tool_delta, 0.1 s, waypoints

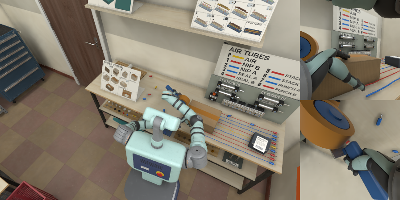R 177 1121 1038, 57 -1 82, -24 96 17, 0, tips 37 58 83, 17 30 81, 6 20 69. L 308 1228 774, 85 48 -23, -47 46 -76, 81, tips 12 11 103, 18 -88 105, 3 -90 105. Base. Camera 1323, -3 77 64, 100 4 0

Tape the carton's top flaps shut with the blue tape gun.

R519470500498500517500t501515484i499492493m498501488 L493502504498499496492t500500500i500500500m494528500 B500500500
